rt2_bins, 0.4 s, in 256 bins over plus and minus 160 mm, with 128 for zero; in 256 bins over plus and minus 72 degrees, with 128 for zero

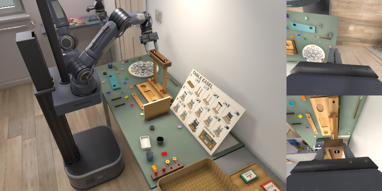R 535 -131 278, 2 -53 -85, 100 4 0, 54. L 337 336 331, 0 0 -100, 0 100 0, 2. Base. Camera -22 -1257 911, 31 73 -62, 91 -41 -4

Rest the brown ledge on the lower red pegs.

0 128 128 103 128 127 127 164 128 128 128 128 128 128 241 128 128 128
